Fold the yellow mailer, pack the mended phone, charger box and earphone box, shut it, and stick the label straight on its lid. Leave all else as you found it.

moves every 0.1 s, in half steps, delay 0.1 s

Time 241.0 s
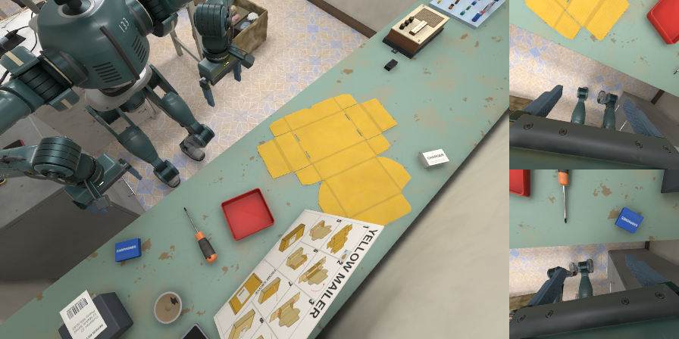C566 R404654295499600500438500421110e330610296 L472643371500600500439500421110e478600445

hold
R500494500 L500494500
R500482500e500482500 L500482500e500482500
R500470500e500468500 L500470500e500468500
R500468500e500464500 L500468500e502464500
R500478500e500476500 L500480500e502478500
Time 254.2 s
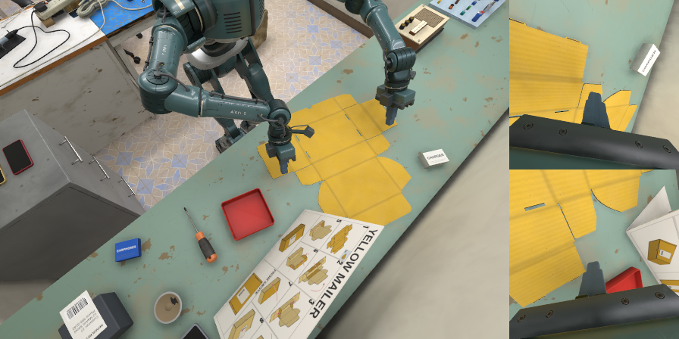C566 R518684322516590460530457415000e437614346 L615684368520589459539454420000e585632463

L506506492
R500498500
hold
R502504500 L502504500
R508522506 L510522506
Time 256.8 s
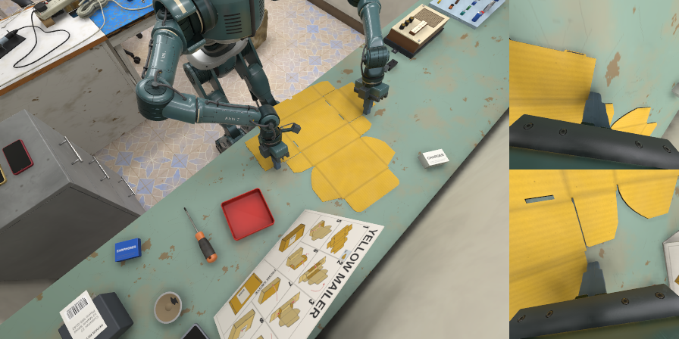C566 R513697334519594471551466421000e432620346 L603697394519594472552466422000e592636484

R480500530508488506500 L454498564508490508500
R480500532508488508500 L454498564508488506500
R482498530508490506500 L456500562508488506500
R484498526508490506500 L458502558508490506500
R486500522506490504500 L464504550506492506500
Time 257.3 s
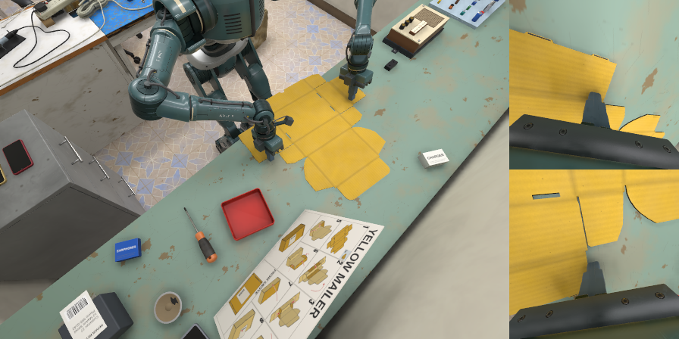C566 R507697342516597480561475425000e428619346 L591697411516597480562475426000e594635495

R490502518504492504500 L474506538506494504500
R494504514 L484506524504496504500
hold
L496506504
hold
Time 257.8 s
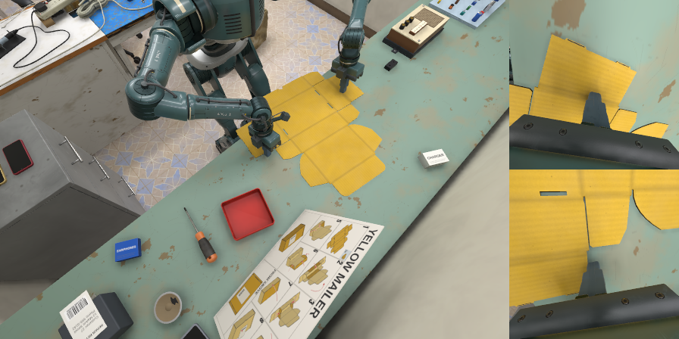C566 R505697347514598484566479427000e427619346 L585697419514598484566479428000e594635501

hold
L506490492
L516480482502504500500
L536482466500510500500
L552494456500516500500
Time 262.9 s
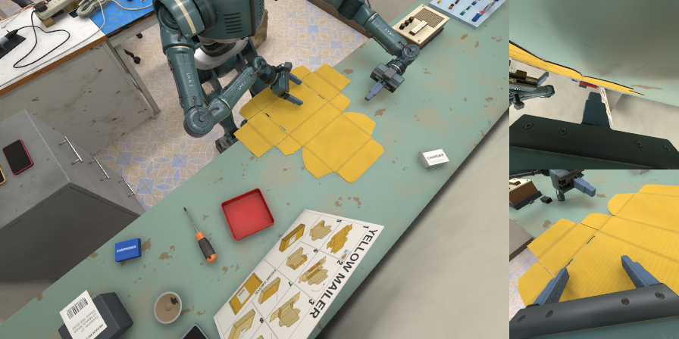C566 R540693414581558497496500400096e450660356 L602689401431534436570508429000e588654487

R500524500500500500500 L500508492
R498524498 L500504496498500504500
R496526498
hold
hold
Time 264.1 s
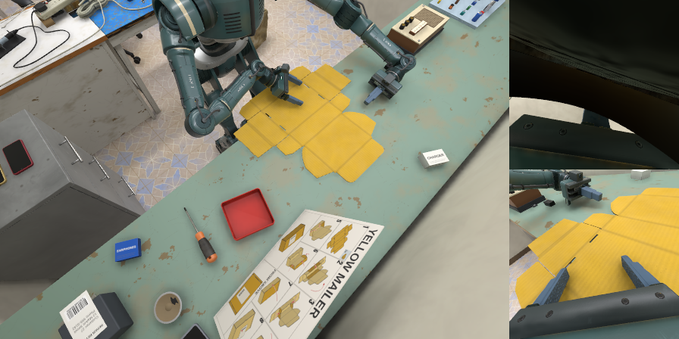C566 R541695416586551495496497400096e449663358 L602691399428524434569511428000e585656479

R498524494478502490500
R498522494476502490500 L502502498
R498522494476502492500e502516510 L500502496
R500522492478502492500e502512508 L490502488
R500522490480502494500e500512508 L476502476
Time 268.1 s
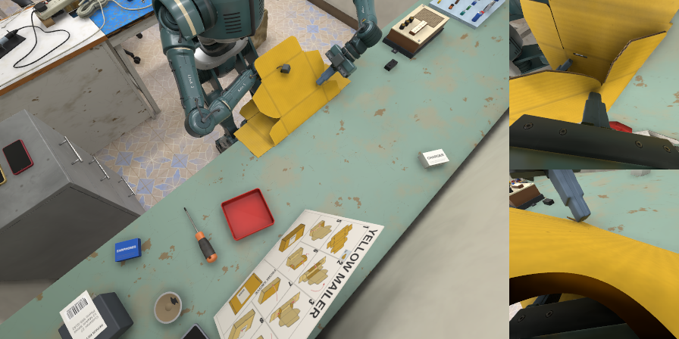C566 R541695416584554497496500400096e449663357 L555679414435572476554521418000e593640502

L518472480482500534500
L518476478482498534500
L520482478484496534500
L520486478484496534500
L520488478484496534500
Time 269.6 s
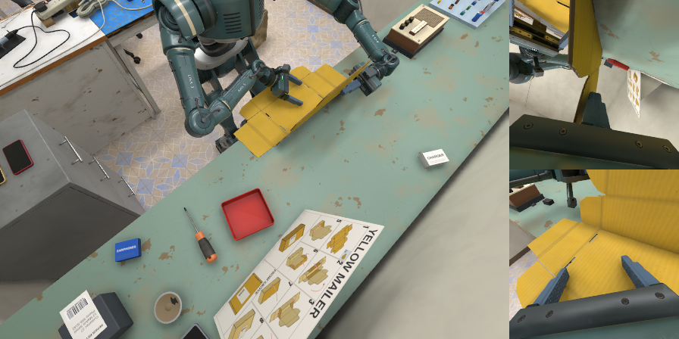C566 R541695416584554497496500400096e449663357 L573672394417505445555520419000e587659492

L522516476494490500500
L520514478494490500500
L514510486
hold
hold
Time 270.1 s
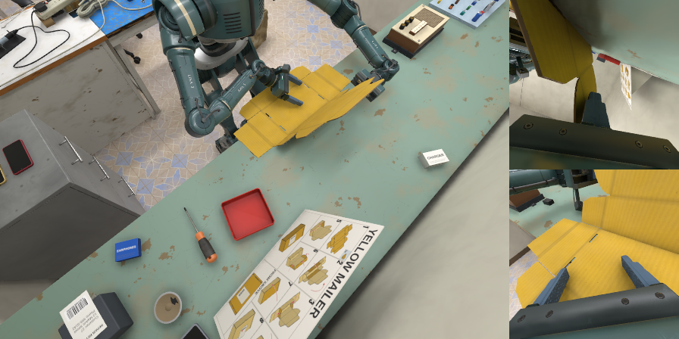C566 R541695416584554497496500400096e449663357 L577675389421502439561516422000e585661488

hold
L512518516506498488500
L524534532514498474500
L530542542516498468500
L528542540516498466500
L530540540518498466500
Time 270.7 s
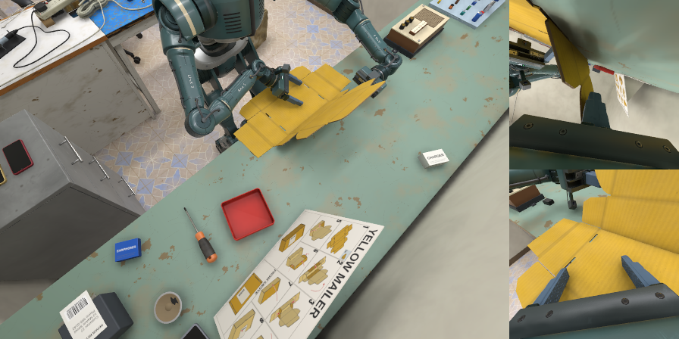C566 R541695416584554497496500400096e449663357 L581681395423519439564512424000e587658493

L532540540518498468500
L528540538516500468500
L518538536516500468500
L496534532516498470500
L474528528514498474500
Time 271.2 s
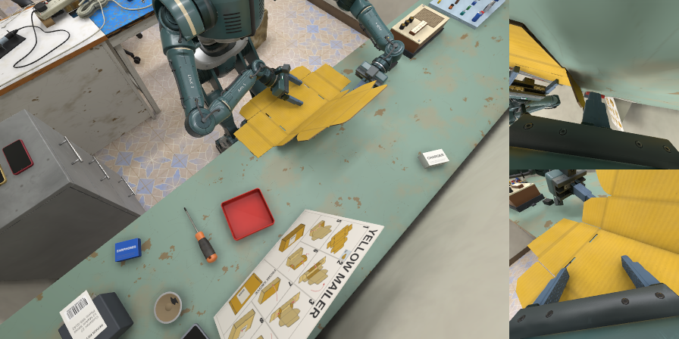C566 R541695416584554497496500400096e449663357 L588691406435550443567503426000e590652503

L466512530510498482500
L470496532506498488500e502474544
L470486532506498490500e502470540
L468480528508496488500
L460476522510494484500
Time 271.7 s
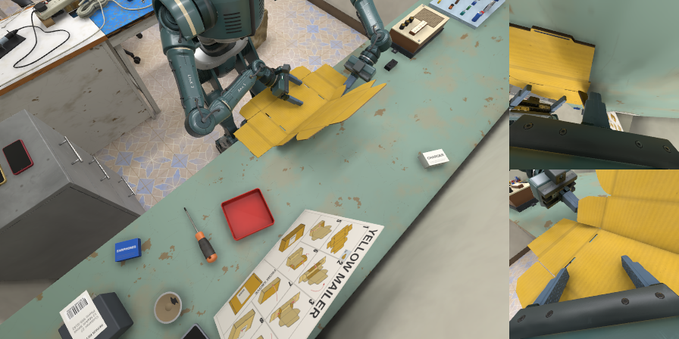C566 R541695416584554497496500400096e449663357 L580693414446565447569498428000e591645515

L452474512510494484500
L444476498510494484500
L442482486510494484500
L446488470510496486500
L454494456512498488500
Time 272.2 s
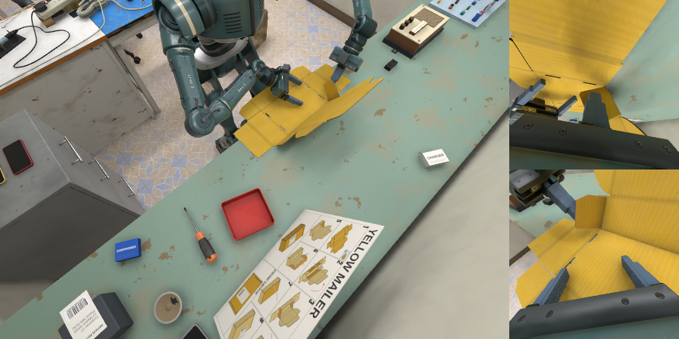C566 R541695416584554497496500400096e449663357 L567687416460578451572493431000e591639518

L466502446512498490500
L476512440510498492500
L488518442506498494500
L496522450504500496500
L502520464502500498500
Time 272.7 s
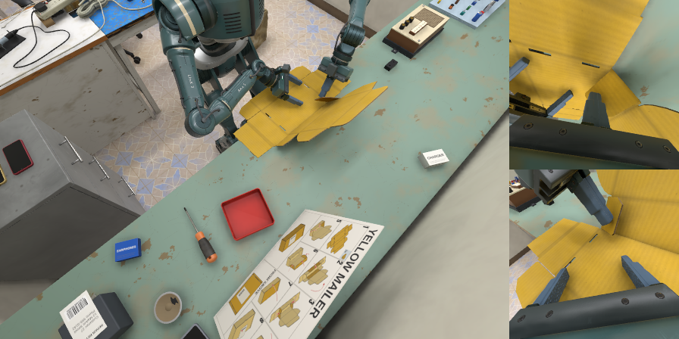C566 R541695416584554497496500400096e449663357 L559688402469585458573493432000e593640499

L502516476
L500508494
L494500508
R496520496 L486494524
R496514496502500508460 L478490536
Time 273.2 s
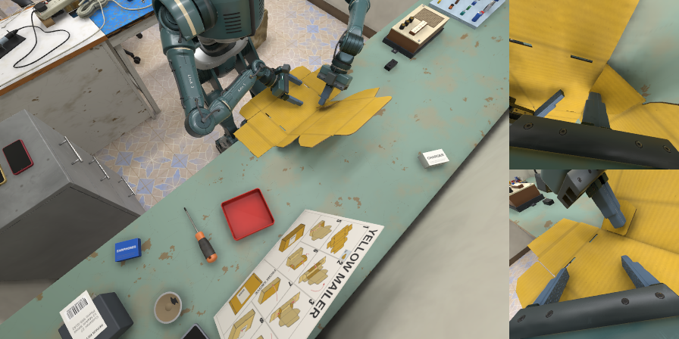C566 R541695416584554497496500400096e449663357 L558690398470586458573493432000e593642494

R498500492504502510460 L474486542
R496488488508506514460 L474484542502500498500e504482528
R496482482516510518460 L478480536504500494500
R494486478522514520460 L484476528504500488500
R494492474526516522460 L490470518508500480500
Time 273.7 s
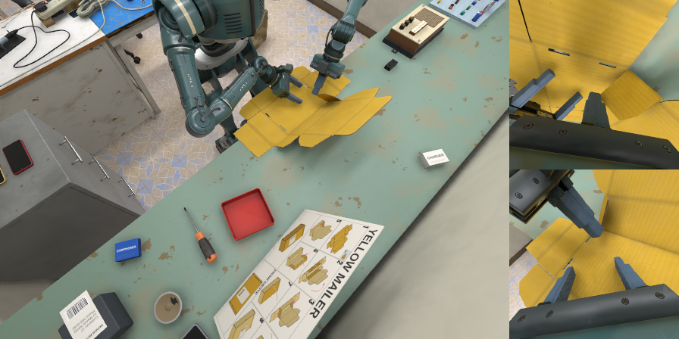C566 R540693413579562497491506401067e450659356 L552686408472587459573492432000e594638501

R492494474526516524460e498470486 L494464510510498474500
R492494474526516522460e498468486 L498460506512498470500
R492494474524516522460e496474488 L500458504512498468500
R492492476524516522500 L502466502512498472500
R492492476524514522500 L500476500508498480500
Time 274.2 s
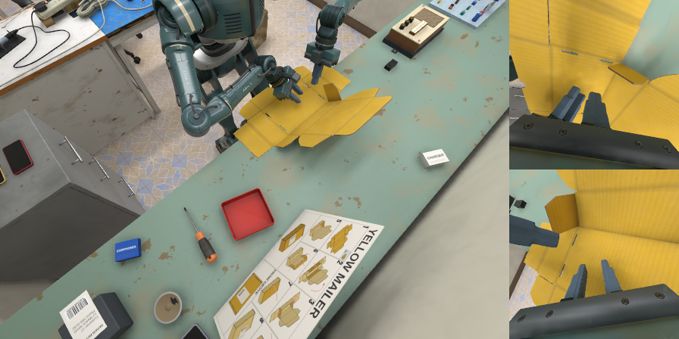C566 R538691406564577502473525407022e449652352 L551676411494594467571480432000e594630492

R494492476526514522500 L502488500504498490500
R494492476526516522500
R492492478524516522500
R492492478524516522500
R492490476524516522500
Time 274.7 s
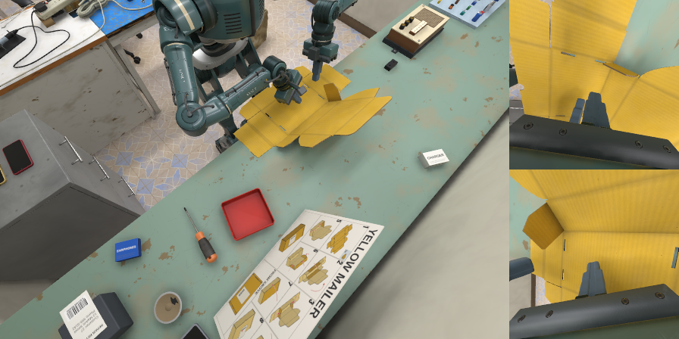C566 R536688400548587513454538420000e448648351 L551673411504595470569476432000e594626487

R492490478524516522500
R492490478524516522500 L500500500
R494492480524514522500
R496494486516508514500
hold
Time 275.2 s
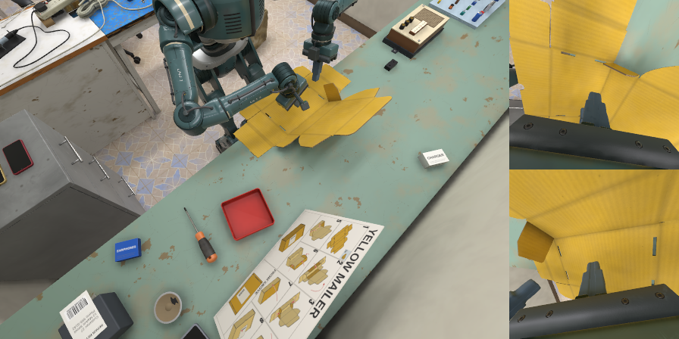C566 R534686394532591527435542437000e448646350 L551673411504595470569476432000e594626487

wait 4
L498500500
hold
hold
hold
B496500500
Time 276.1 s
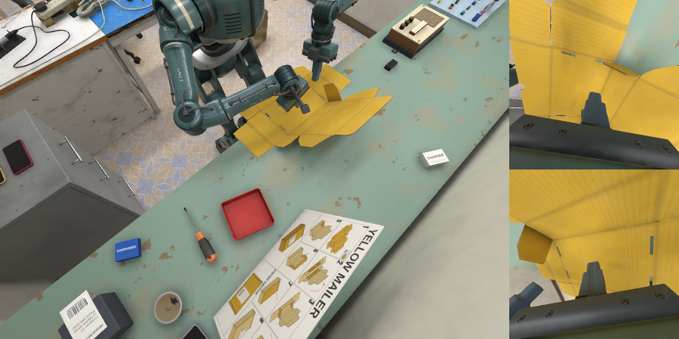C566 R534685393531591529433542439000e448646350 L551673411504595470569476432000e594626487

B484501500
B468502501
B455504501
L498498504 B448504501
B448504501
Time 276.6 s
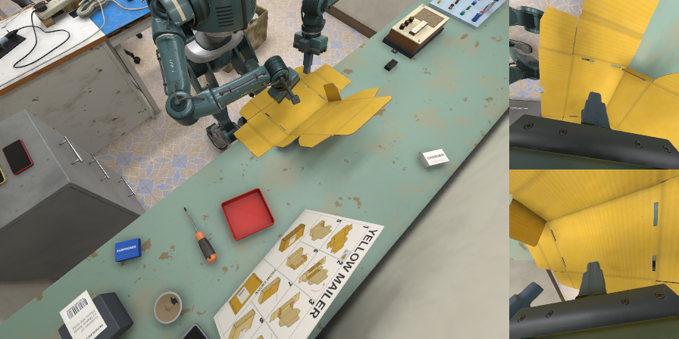C566 R525685405531591529433542439000e441646359 L542673423504595471569476432000e586626497

B455503501
B469503500
B486501500
hold
hold
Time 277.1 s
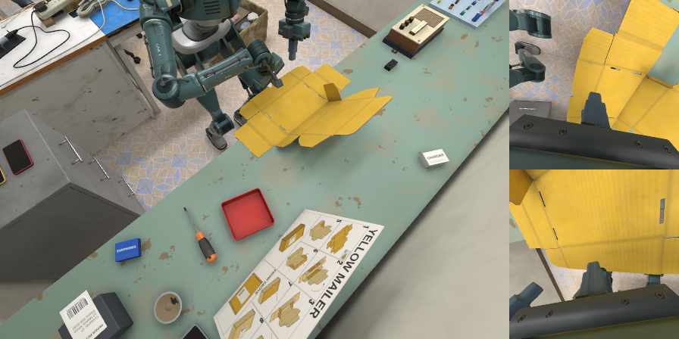C566 R514685419531591529434542438000e428646375 L531672437504595470570476432000e574626513

hold
hold
hold
R522510464 L478534506496500486500
R544522430 L456566512492498474500
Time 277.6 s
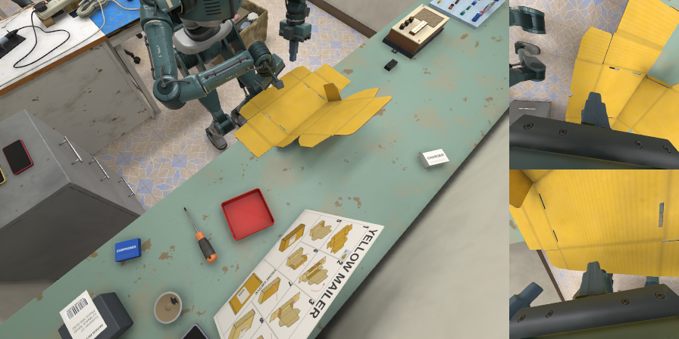C566 R515686418531591529434542438000e429646375 L531673437505595470569475433000e574626513

R552526416500502500500 L444580514490498468500
R550526418 L446578514488498468500
R544526426 L448574514488500472500
R536526440 L456572510490500474500
R520526464 L472568504494500482500
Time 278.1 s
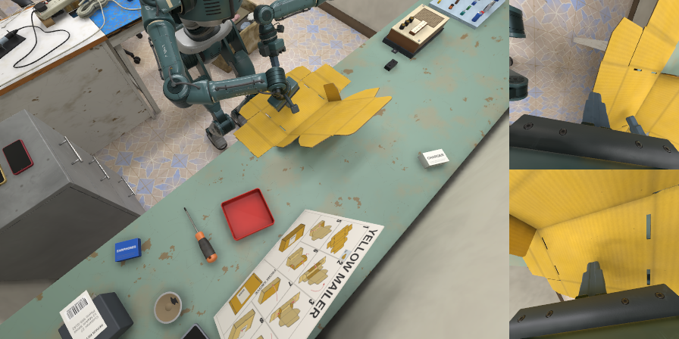C566 R528692397531591529433542439000e436648377 L517694440531587461559451436000e568637496

R506526488 L488562500
R500522500 L500546498500500498500
R502518500 L502528498
R502518500 L502514498
hold
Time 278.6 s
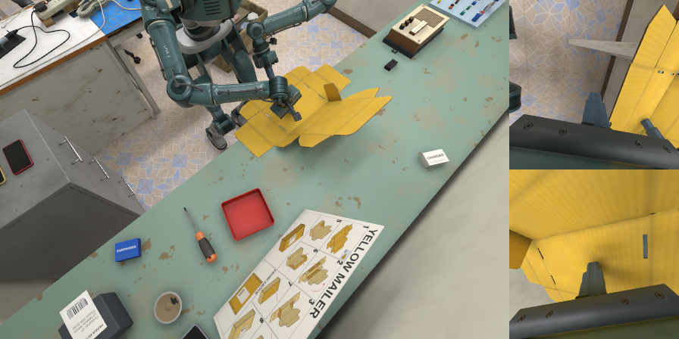C566 R530696394531590529433543439000e438649378 L515706441537584460556446437000e563646490

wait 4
L502500498
L504500496
hold
hold
L500500500
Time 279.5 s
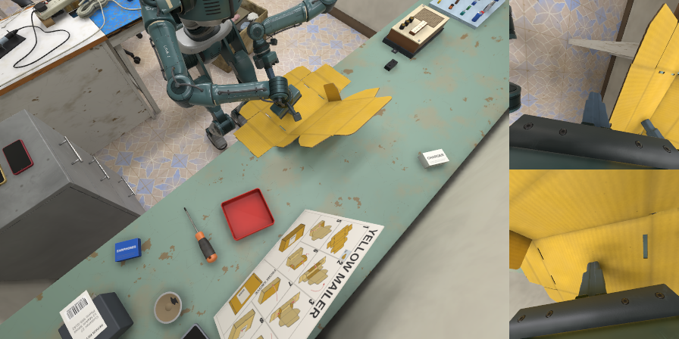C566 R530696394531590529433543439000e438650378 L515706440536584460556446437000e563646490

L502500498
R502522500 L512500484500498500500
R502526500 L524496474
R502528500 L520480478
L512466488
L508458492
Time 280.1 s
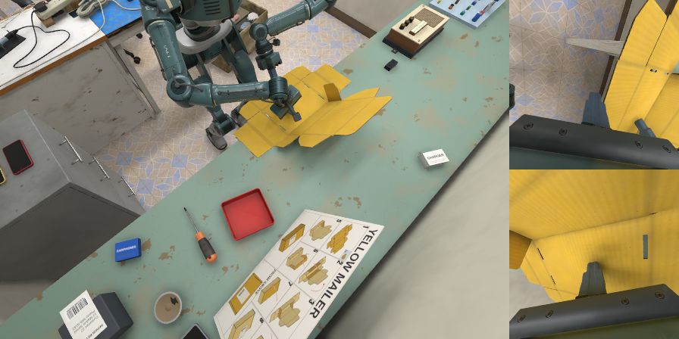C566 R530697394532590529434543439000e438650378 L518703436537584460557446438000e564644491

L510456490498500500500e508468500
R500526502 L514454484
L518456478
L522458474
L526462470500500502500
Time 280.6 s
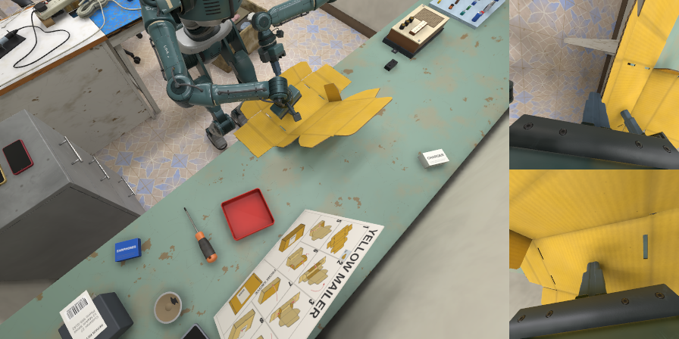C566 R530697394532590528433543439000e437650378 L521692434537584460557446438000e566637491

L530468466504500504500
L532476464508500508500
L534486462510498510500
L534494462512498512500
L536504462512500510500
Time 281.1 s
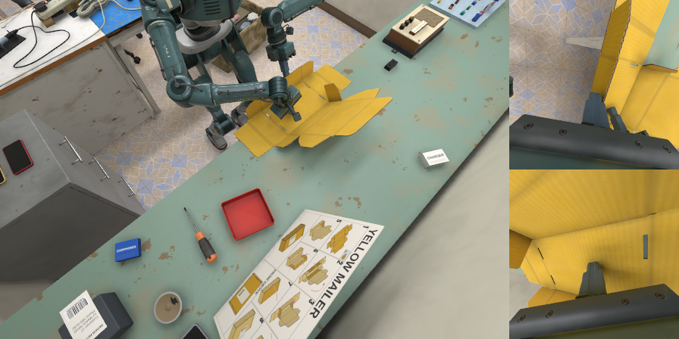C566 R530697394532590528434543439000e437650378 L528685426531589466560454435000e568631493

L536512462510500510500
L534520464508500508500
L528526470508500506500
L520522480506500504500
hold
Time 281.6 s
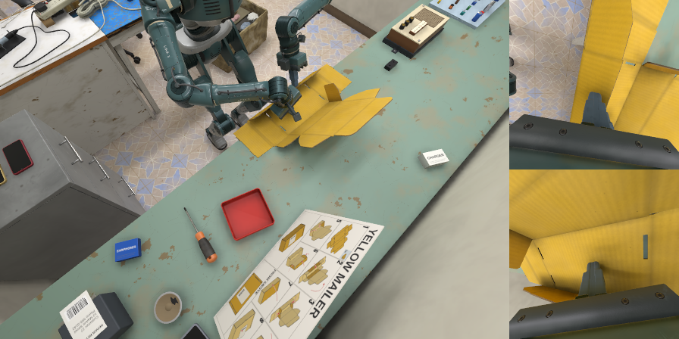C566 R530697394532590528434543439000e437650378 L535688418524593473563464431000e568631492

L502504500
L496498508498500498500
L488494514496500496500
L484490520494498494500
L480492524492498492500
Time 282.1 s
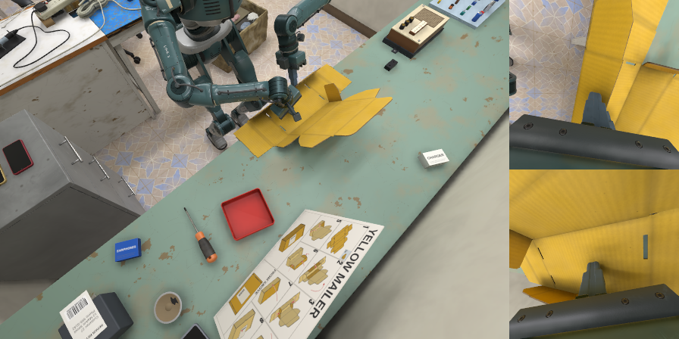C566 R530697394532590528434543439000e437650378 L533686420525592471562462432000e568631493

L480496524492500492500
L482500522494500494500
L482504520494500494500
L482506520492500494500
L484508522492500496500
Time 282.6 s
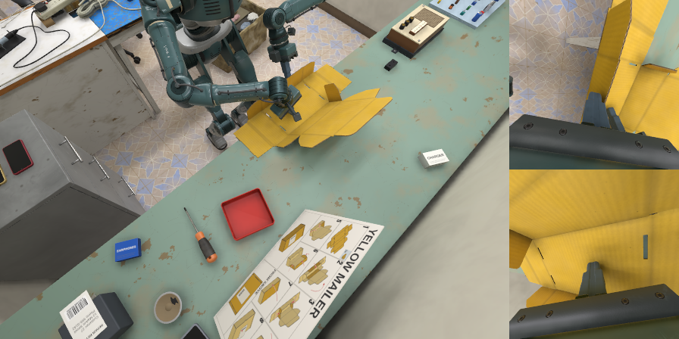C566 R530697394532590529434543439000e437650378 L528685426532588465560453435000e568631493

L492510528490502506500
L498510536488504516500e524510564
L504508542486504526500e530508594
L510506542486506532500
L518508538484508534500
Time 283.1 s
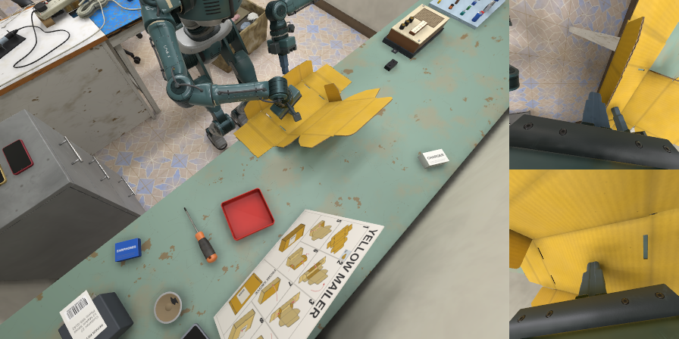C566 R530697394532590529434543439000e437650378 L526687436520587454564453439000e572633505

L524510534484506532500
L530514530484506532500
L534514528486508532500
L538514528486508534500
L538514528484506534500
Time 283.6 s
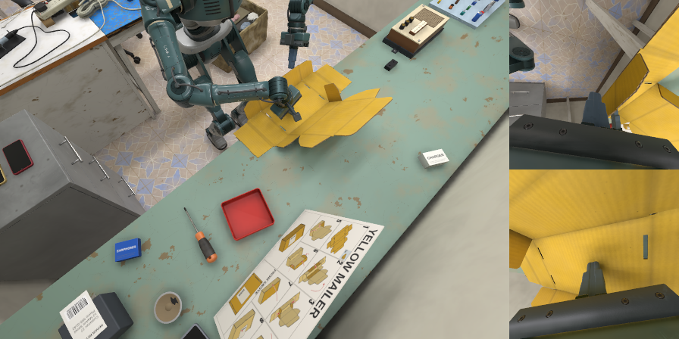C566 R530697394532590529434543439000e437650378 L533690445491581442573465440000e573635540

L538514528484506532500
L538512528484506532500
L536510526484506530500
L536510524484506528500
L526506514490504520500
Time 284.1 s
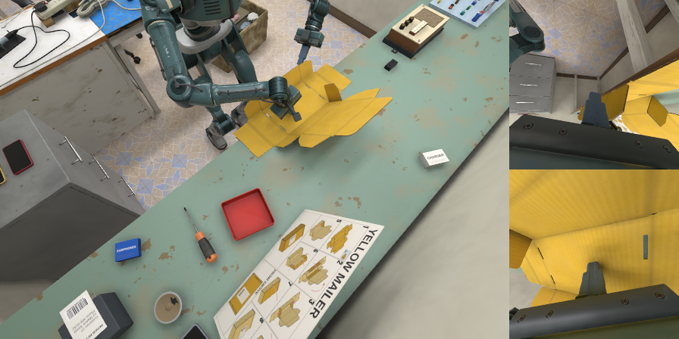C566 R530697394532590529434543439000e437650378 L543693453466565432578479441000e566633560

L510502504
L500500498498502502500
hold
hold
hold
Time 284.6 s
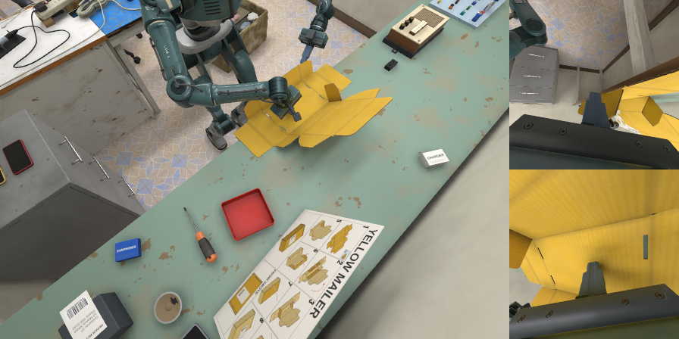C566 R530697394532590529434543439000e437650378 L545693454461560430578482441000e565633563

hold
hold
L500504498
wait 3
R498530502 L516504484
R498534502 L530506470502500500500
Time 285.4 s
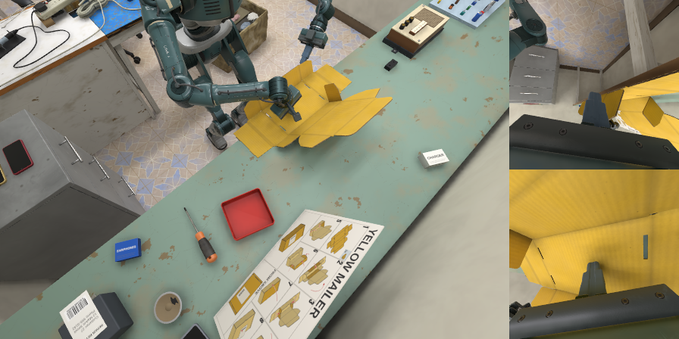C566 R530697394532590529434543439000e437650378 L545693454461560430578482441000e565633562

L536504464504502500500
R498534502 L534498464506502500500
L532492464512502498500
L530486462516504494500
L524482454518504494500
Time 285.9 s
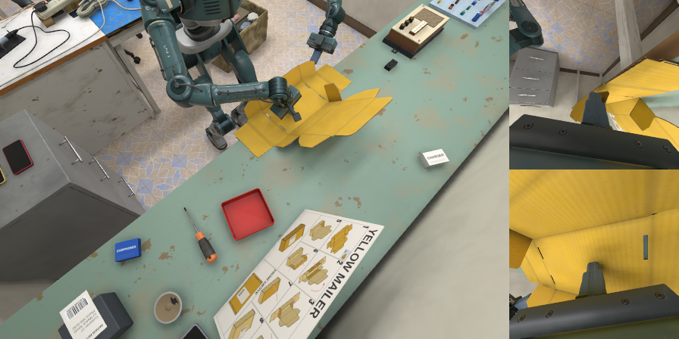C566 R530697394533590529434543439000e437650378 L553692445460565435577485438000e569635553

L514480446520504494500
L500480440522506492500
L486484440522506492500
L470488446518504492500
L456494452516502490500
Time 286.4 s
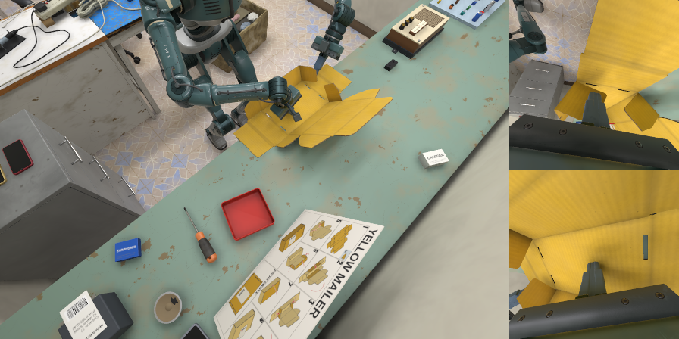C566 R530697394533590529434543439000e437650378 L553687431462578451573492432000e574632534

L444502466514500490500
L438510478512500492500
L440518492510504496500
L448522500510508502500
L464520504508508504500
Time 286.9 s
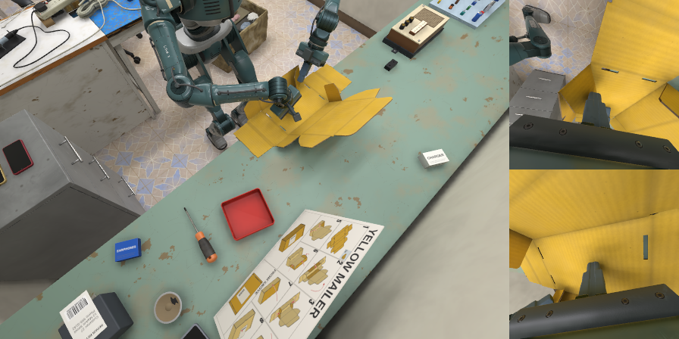C566 R530697394533590529434543439000e437650378 L538689425467586461570495429000e575629519

L480514502506506504500
L498506496
L514500488
L528494478
L538490470
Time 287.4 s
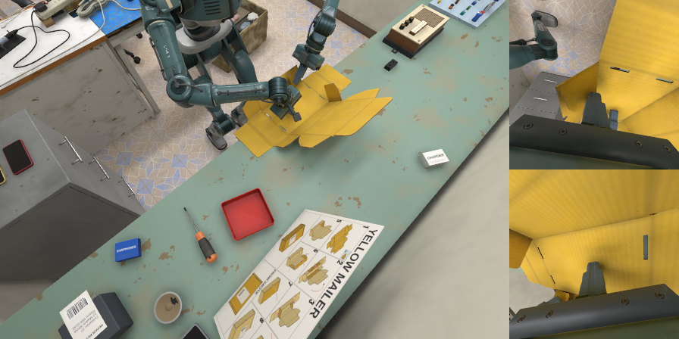C566 R530697394533590529434543439000e437650378 L536690424464587465568499427000e574630515

L544486466
L544482468e496492476
L538464476e498480482
L534444488
L534434508500500502500
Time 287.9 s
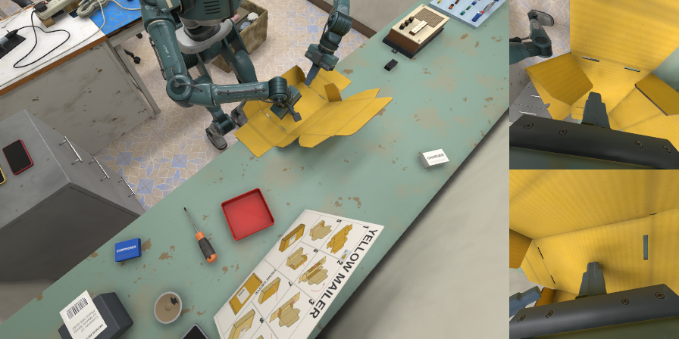C566 R530697394533590529434544439000e437650379 L546683417464587465568499427000e574628510

L538436526498500504500
L550464550496500506500
L560496572494502508500
L566514580492502510500
L564522580492500510500
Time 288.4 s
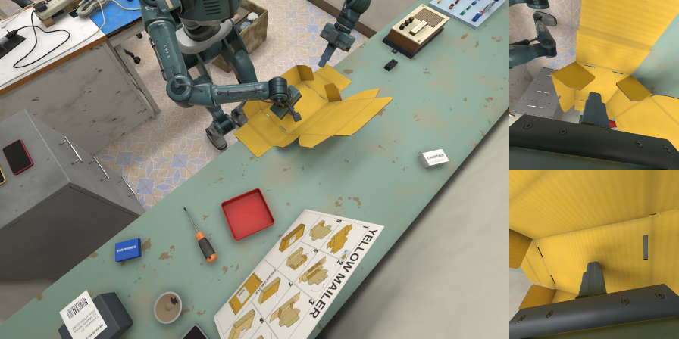C566 R530697394533590529434543439000e437650378 L559672430459583462567499426000e575625523

L560536576492500510500
L554552572492502510500e490520564
L550562570494502510500e488516556
L548566568494500510500
L544566564494500510500
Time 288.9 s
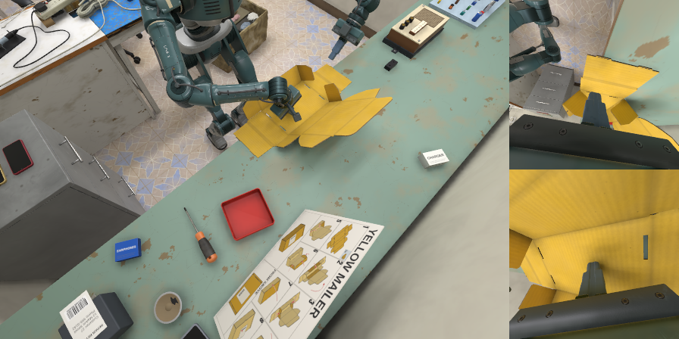C566 R530697394533590529434543439000e437650378 L573684451452576456567500426000e573631542

L538566556494500508500
L518566532496500506500
L496564504498500504500
L480556482
L474540474
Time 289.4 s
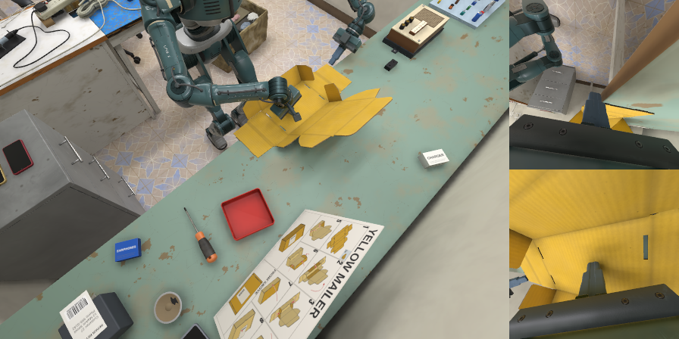C566 R530697394533590529434543439000e437650378 L577700460447571453567500426000e571637547

L476510474
L480480478500500500500
L482458480
L478450474
L482448468
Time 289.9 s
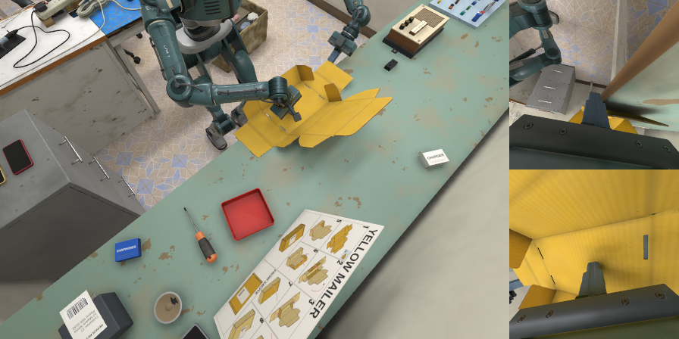C566 R530697393532590529434543439000e437650378 L572698455448571453567500426000e571638546

L484452458e508480480
L486456448e510484468
R498534504500500504500 L484462440
L480470440
L478474440
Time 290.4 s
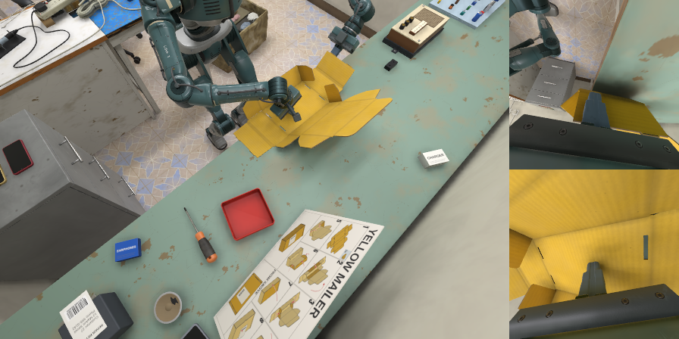C566 R530697393533590528434543439000e437650378 L567686443448571453567500426000e573634540

L472482442
R498534504 L470490444
L468498450
L466502454
L466512460
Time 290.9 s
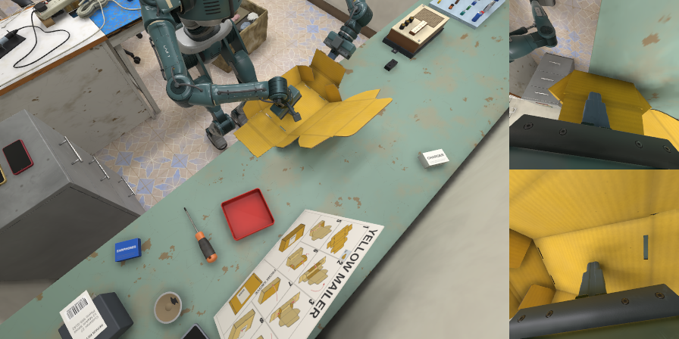C566 R530697393533590528434543439000e437650378 L559681430448571453567500426000e575634529

L466510464
L472514470e500498474
Re502506502 L476516474500500500540
L488512486
L498502496
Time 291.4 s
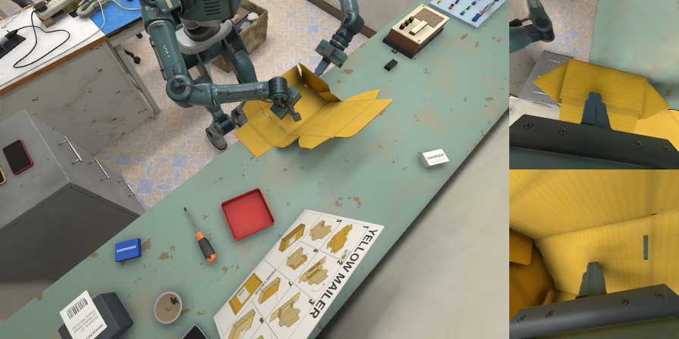C566 R530697393533590528434543439000e437650378 L551683422448571452567500426004e575634522

L514486510
L528470520502500500540
L532458520508500494540
L528452512514500486540
L524446504520500480540
